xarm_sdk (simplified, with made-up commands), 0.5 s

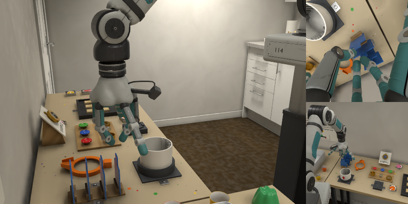R 668 -104 147, 0 0 -100, 97 -24 0, 13, tips 0 -15 147, 112 -36 130, 8 12 147, -9 12 147, -112 -36 130. Base. Camera 919 472 437, -50 -81 -31, -85 53 -1
arm.set_servo_cartesian([668.4, -103.8, 147.4, 179.9, 0.0, 75.9])
arm.set_gripper_position(71)
arm.move_thumb(0.0, -14.9, 146.8)
arm.move_index(112.4, -36.3, 129.5)
arm.move_middle(8.4, 11.6, 146.7)
arm.move_ring(-8.8, 11.7, 146.6)
arm.move_little(-112.4, -36.3, 129.5)
base.move(0.0, 0.0, 0.0)

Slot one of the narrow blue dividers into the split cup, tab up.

arm.set_servo_cartesian([670.3, -104.5, 108.2, 180.0, 0.0, 75.4])
arm.set_gripper_position(70)
arm.move_thumb(0.0, -15.2, 146.5)
arm.move_index(112.7, -36.5, 129.2)
arm.move_middle(8.2, 11.9, 146.1)
arm.move_ring(-8.2, 11.9, 146.1)
arm.move_little(-112.7, -36.5, 129.2)
base.move(-0.1, 0.2, 0.0)
